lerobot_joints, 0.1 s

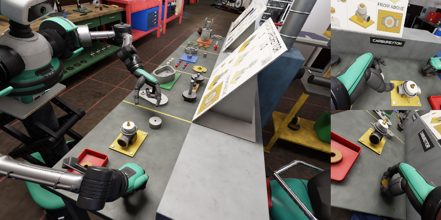R joints 99 47 -84 51 120 -79 -74, 637 -319 16, 0 -1 -100, 26 97 -1, 18, tips 15 31 124, 24 63 125, 7 65 125, -10 42 56, -22 41 51. L joints 107 39 -89 107 56 -50 107, 599 -34 132, 13 -68 -72, -98 -18 -1, 43, tips 15 -7 124, 15 -87 125, 6 -44 74, -10 -40 66, -22 -39 60. Torso joints 166. Camera 762 -558 537, -13 77 -62, 97 24 9
{"right_j1.pos": 98.7, "right_j2.pos": 46.7, "right_j3.pos": -83.5, "right_j4.pos": 50.6, "right_j5.pos": 120.5, "right_j6.pos": -79.5, "right_j7.pos": -74.4, "right_grip.pos": 19, "right_thumb_x.pos": 15.2, "right_thumb_y.pos": 30.6, "right_thumb_z.pos": 124.4, "right_index_x.pos": 23.7, "right_index_y.pos": 63.4, "right_index_z.pos": 125.4, "right_middle_x.pos": 6.7, "right_middle_y.pos": 64.7, "right_middle_z.pos": 125.2, "right_ring_x.pos": -10.3, "right_ring_y.pos": 42.3, "right_ring_z.pos": 56.1, "right_little_x.pos": -21.6, "right_little_y.pos": 41.3, "right_little_z.pos": 51.4, "left_j1.pos": 107.3, "left_j2.pos": 39.3, "left_j3.pos": -88.7, "left_j4.pos": 107.1, "left_j5.pos": 55.7, "left_j6.pos": -50.4, "left_j7.pos": 106.9, "left_grip.pos": 45, "left_thumb_x.pos": 14.8, "left_thumb_y.pos": -7.2, "left_thumb_z.pos": 124.2, "left_index_x.pos": 15.0, "left_index_y.pos": -86.6, "left_index_z.pos": 125.5, "left_middle_x.pos": 6.5, "left_middle_y.pos": -43.7, "left_middle_z.pos": 74.1, "left_ring_x.pos": -9.8, "left_ring_y.pos": -40.0, "left_ring_z.pos": 66.0, "left_little_x.pos": -21.6, "left_little_y.pos": -38.7, "left_little_z.pos": 59.6, "t1.pos": 165.6}

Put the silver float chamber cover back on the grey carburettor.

{"right_j1.pos": 98.7, "right_j2.pos": 46.7, "right_j3.pos": -83.5, "right_j4.pos": 50.6, "right_j5.pos": 120.5, "right_j6.pos": -79.5, "right_j7.pos": -74.4, "right_grip.pos": 3, "right_thumb_x.pos": 16.0, "right_thumb_y.pos": 39.2, "right_thumb_z.pos": 122.3, "right_index_x.pos": 22.9, "right_index_y.pos": 59.5, "right_index_z.pos": 124.4, "right_middle_x.pos": 6.1, "right_middle_y.pos": 60.4, "right_middle_z.pos": 123.9, "right_ring_x.pos": -10.0, "right_ring_y.pos": 41.9, "right_ring_z.pos": 56.5, "right_little_x.pos": -21.1, "right_little_y.pos": 41.3, "right_little_z.pos": 51.2, "left_j1.pos": 105.3, "left_j2.pos": 42.8, "left_j3.pos": -89.0, "left_j4.pos": 106.9, "left_j5.pos": 55.7, "left_j6.pos": -47.7, "left_j7.pos": 104.1, "left_grip.pos": 45, "left_thumb_x.pos": 14.9, "left_thumb_y.pos": -6.9, "left_thumb_z.pos": 124.0, "left_index_x.pos": 15.0, "left_index_y.pos": -87.1, "left_index_z.pos": 125.5, "left_middle_x.pos": 6.4, "left_middle_y.pos": -43.6, "left_middle_z.pos": 74.1, "left_ring_x.pos": -9.9, "left_ring_y.pos": -39.9, "left_ring_z.pos": 66.0, "left_little_x.pos": -21.4, "left_little_y.pos": -38.7, "left_little_z.pos": 59.6, "t1.pos": 165.5}
